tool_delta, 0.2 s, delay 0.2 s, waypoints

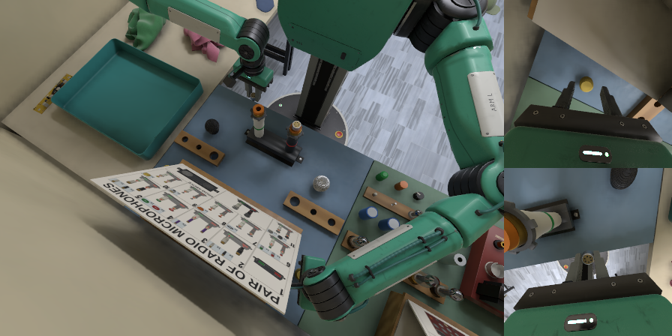R -19 624 475, -1 100 -1, -84 -1 54, 23. L 110 693 -74, -6 100 3, 17 -2 98, 50. Base. Camera 745, -4 94 33, 100 4 0

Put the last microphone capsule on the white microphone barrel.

R542468410500500500477 L500500500500500499500 B500500500
